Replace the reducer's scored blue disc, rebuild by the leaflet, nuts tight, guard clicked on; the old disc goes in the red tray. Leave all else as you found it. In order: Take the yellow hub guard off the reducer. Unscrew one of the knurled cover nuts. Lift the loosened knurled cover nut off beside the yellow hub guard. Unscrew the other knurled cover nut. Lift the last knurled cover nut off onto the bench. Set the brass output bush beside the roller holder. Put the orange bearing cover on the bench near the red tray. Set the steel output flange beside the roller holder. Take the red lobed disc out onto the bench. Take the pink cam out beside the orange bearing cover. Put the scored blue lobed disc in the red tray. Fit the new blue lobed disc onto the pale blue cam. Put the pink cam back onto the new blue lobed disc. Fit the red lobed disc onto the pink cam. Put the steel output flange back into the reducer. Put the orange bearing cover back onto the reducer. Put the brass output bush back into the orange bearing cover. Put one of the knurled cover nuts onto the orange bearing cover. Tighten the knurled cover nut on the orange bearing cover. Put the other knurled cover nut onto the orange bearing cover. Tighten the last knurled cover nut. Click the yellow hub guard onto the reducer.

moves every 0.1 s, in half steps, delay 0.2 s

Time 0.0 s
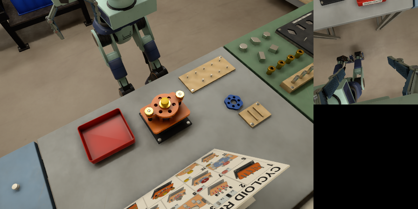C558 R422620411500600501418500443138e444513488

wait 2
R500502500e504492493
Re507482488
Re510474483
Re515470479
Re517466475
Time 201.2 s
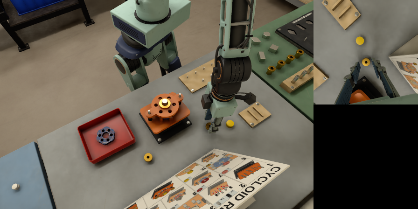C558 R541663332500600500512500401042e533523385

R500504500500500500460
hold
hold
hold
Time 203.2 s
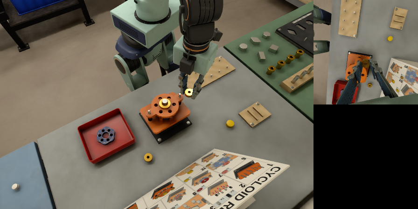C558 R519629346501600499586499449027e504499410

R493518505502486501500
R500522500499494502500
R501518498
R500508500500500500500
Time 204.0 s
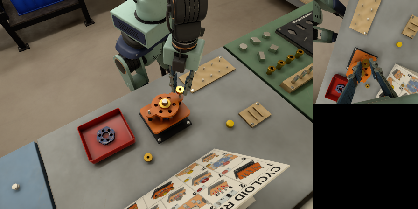C558 R513632349500600500594500467027e502499410

R501502498500490500500
R501506498500482500500
R499508497500482500500
R498510499500484500500
R500510500
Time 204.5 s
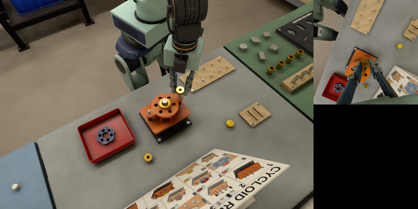C558 R514633349500600500596500473027e502499409

R502508501e509502496
R500504500
hold
hold
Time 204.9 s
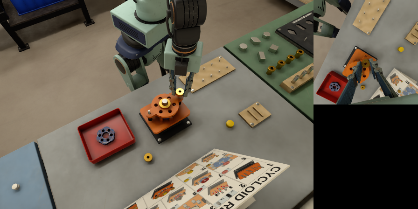C558 R514635349500600500598500480027e503500407

R500500500
hold
R500504500
R500508500
R500512500
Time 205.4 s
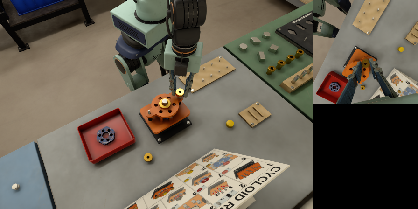C558 R513635349500600500598500480027e504500407

R500510500
hold
hold
R498502499500544500500
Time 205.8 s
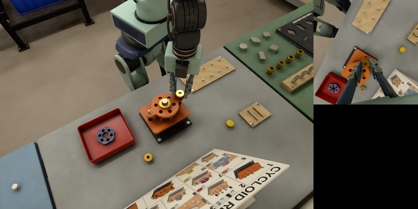C558 R514637349500600500598500480027e505500406

R498502499498588499500
R500502500498604499500
R500502500501606498500
R500502500499608497500e523504504
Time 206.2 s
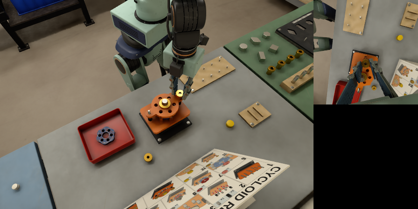C558 R513637349500600500581500442027e506500406

R501502498499608497500
R501502498500606500500
R501502498500606500500
R502502497499606497500
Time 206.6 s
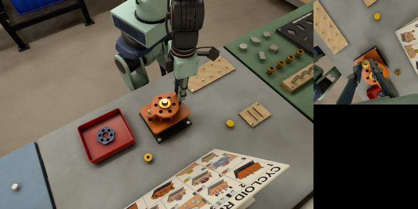C558 R513637349500600500513500401027e510501407

R502502497499606497500
R502502497501606498500e533510503
R502502497501606498500
R500502496500606500500
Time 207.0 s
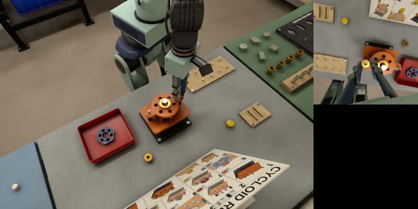C558 R513637349500600500437500422027e514502408

R500504496500606500500
R500504496501606498500
R500504496501606498500e544518504
R499504495500608500500
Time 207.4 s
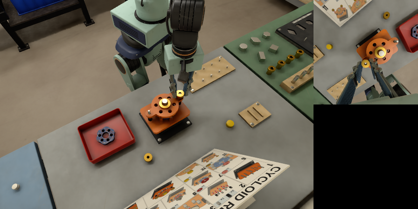C558 R514637349500600500400500491027e522504410

R499504495498606499500
R499504495498606499500
R498504496500608500500e555528504
R498504496500606500500
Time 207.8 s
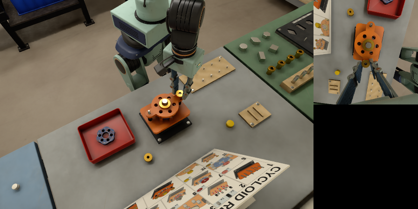C558 R514637349501600500425500566027e530507411

R498504496500606500500
R498504496502608501500
R497504498502606501500e558544504
R497504498502606501500
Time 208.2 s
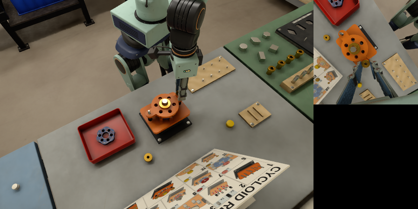C558 R514637349501600500507500600027e544515413

R498504499502606501500
R498504499502606501500
R498504499502608501500
R497504501502606501500e545552498
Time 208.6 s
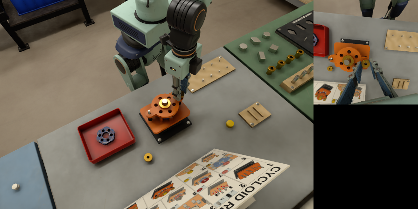C558 R514637349501600500570500572027e552522414

R499504502503600499500
R499504502501562498500
R500504500500522500500
hold
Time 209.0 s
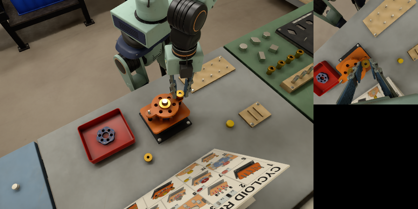C558 R513637349500600500600500506027e561531414

hold
R500504500500492500511
R500504500500478500500
R499502502500446500500
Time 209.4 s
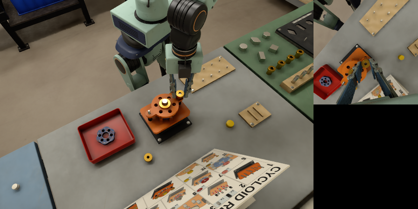C558 R513637349500600499600500503028e562533414

R499500502500414500500e473468498
R500500500500400500500
R500500500499398502500
R500498500499396502500
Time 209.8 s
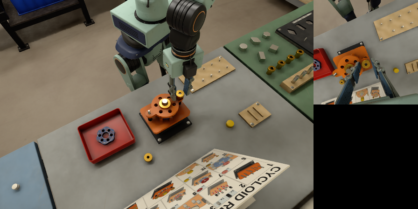C558 R513638349500600500587500549038e558528414

R500498500500398500500
R501500498500396500500e456464496
R500500500499396502500
R500500500499398502500
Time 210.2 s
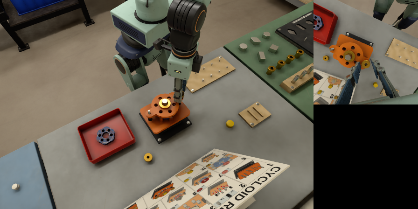C558 R513638349500600500525500597038e548519413

R500500500500398500500
R500500500500396500500
R500498500500398500500e456476496
R500498500500398500500
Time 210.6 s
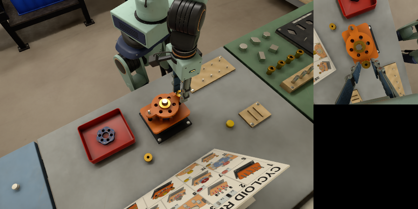C558 R513638349500600500448500586038e538511412

R500500500497396501500
R500500500497396501500
R500500500500396500500
R500500500502398501500e471490490
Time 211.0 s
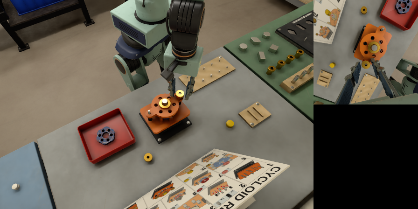C558 R514638349500600499403500523038e527506410

R498500499499398502500
R500498500499396502500
R499498502500398500500
R500500500500398500500
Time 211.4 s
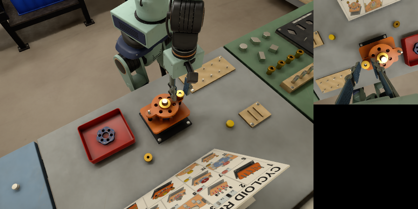C558 R513638349500600500416500446038e520503409

R500502500499398502500
R500500500499396502500
R500500500500404500500e486496496
R500500500500442500500
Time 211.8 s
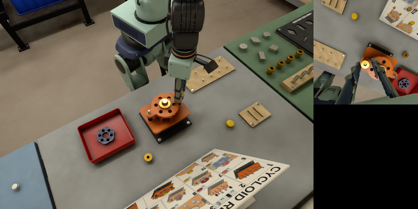C558 R514638349500600500479500402038e513502407

R500500500500480500500
hold
hold
R500500500500508500462
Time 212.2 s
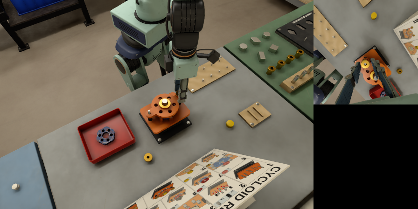C558 R513638349500600500516500401038e511501407

R500500500500522500500
R500500500500556500500
R502500497500588500500
R502500497501602498500
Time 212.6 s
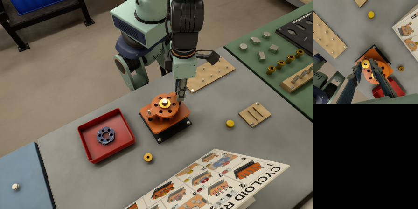C558 R513638349500600500502500400028e511501407

R502500497499606497500
R502500497500604500500e531508506
R502500497500604500500
R500500496501604498500
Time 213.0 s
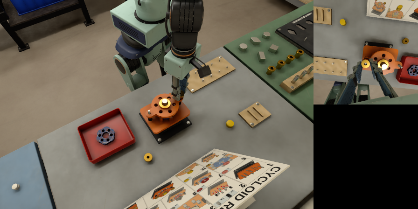C558 R513638349500600500432500427027e515502408

R500500496499606497500e537512503
R500500496498606499500
R500500496500604500500
R499500495500604500500
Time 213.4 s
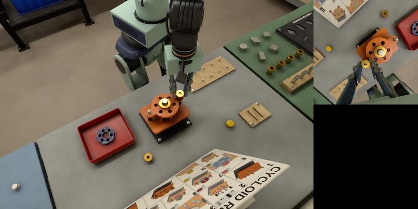C558 R514638349500600500400500496027e523504409

R499502495500606500500
R499502495498606499500e549526507
R498502496500604500500
R498502496500606500500
